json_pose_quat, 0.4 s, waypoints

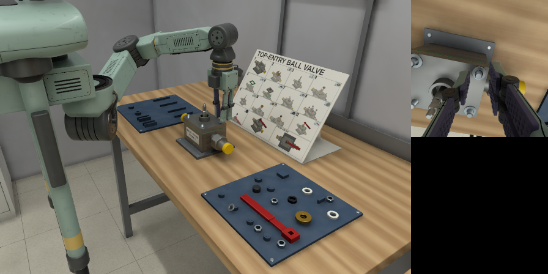R 624 -31 118, 0 0 -100, 21 -98 0, 26. Base. Camera 73 -834 534, 46 76 -46, 85 -52 0
{"arm": {"position": [0.624, -0.031, 0.118], "rotation": [0.001, 0.995, 0.103, 0.001], "gripper": 0.026}, "base": [0.000, 0.000, 0.000]}

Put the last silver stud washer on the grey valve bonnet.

{"arm": {"position": [0.550, -0.159, 0.126], "rotation": [0.002, 1.000, -0.001, 0.001], "gripper": 0.029}}
